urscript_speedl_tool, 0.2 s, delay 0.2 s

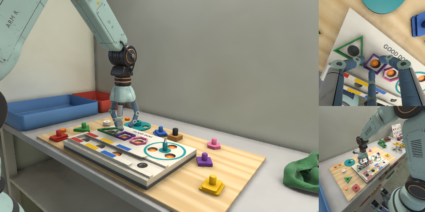R -126 274 805, 0 100 0, 84 0 -55, 39, tips 0 -28 147, 24 14 146, -24 14 146. Base. Camera 1130, 1 24 97, 100 -3 0

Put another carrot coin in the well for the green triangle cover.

speedl(in_tool([0.189, -0.118, 0.009, -0.01, -0.02, -0.65]), a=5)
rq_move(182)
set_thumb([0.000, 0.000, 0.000])
set_index([0.000, 0.000, 0.000])
set_middle([0.000, 0.000, 0.000])
set_base([0.000, 0.000, 0.00])
